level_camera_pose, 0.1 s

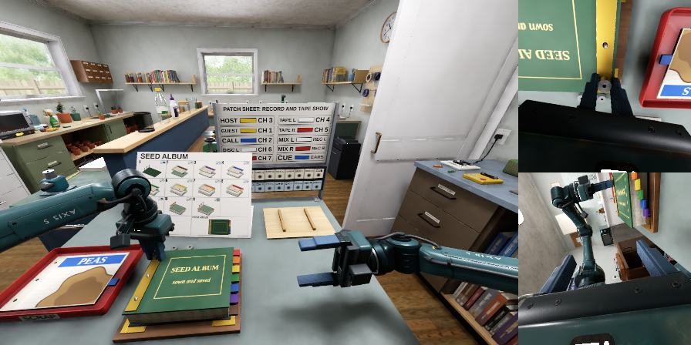R 94 329 253, -100 6 -8, 6 100 0, 96. L -271 399 334, 1 100 0, -99 1 13, 20. Base. Camera 479, 0 43 90, 100 0 0
R523582313400506492506600500096 L432600334501600500401501513020 B500500500

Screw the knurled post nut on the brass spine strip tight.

R524582313 L432599334501600500422501562009
